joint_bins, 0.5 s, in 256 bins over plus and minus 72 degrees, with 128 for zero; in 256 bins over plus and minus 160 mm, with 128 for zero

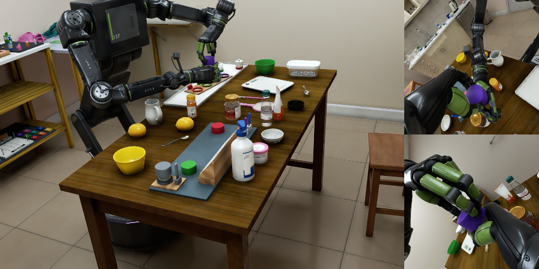R joints 36 12 -68 89 41 -4 86, 429 210 959, -21 98 -1, 98 21 0, 0, tips 17 47 118, 21 53 126, 5 37 119, -12 47 122, -28 79 110. L joints 62 46 -49 100 102 -87 -46, 441 156 1010, -1 -1 -100, 8 100 -1, 44, tips 21 -15 124, 22 -75 125, 5 -73 125, -10 -43 56, -22 -42 51. Torso joints 438. Base. Camera 1586 -1137 1514, -61 65 -45, 75 65 -9

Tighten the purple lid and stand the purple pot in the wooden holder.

128 128 128 128 128 128 128 0 127 121 133 129 138 136 128 129 129 128 128 128 128 127 128 128 128 128 128 128 128 128 76 126 132 130 128 125 129 128 127 129 128 128 128 128 128 128 128 128 128 128
